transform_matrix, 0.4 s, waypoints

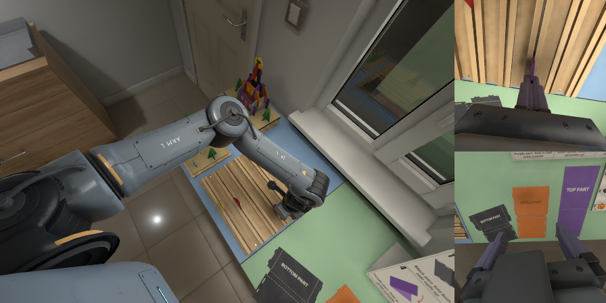R 370 -385 254, 0 0 -100, 0 -100 0, 94. L 453 4 69, 0 0 -100, 99 -15 0, 3. Base. Head 47 63. Camera 203 47 843, 31 34 -89, 74 -68 0
right matrix: 1.000 0.000 0.001 0.370 0.000 -1.000 0.003 -0.385 0.001 -0.003 -1.000 0.254; gripper: 0.094
left matrix: 0.152 0.988 -0.001 0.453 0.988 -0.152 0.003 0.004 0.003 -0.001 -1.000 0.069; gripper: 0.003
base: 0.000 0.000 0.000
head: 0.828 1.098

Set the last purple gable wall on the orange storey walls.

right matrix: 1.000 0.000 0.001 0.371 0.000 -1.000 0.003 -0.385 0.001 -0.003 -1.000 0.254
left matrix: 0.078 0.997 0.000 0.453 0.997 -0.078 0.003 0.022 0.003 0.000 -1.000 0.096; gripper: 0.000
head: 0.827 1.098
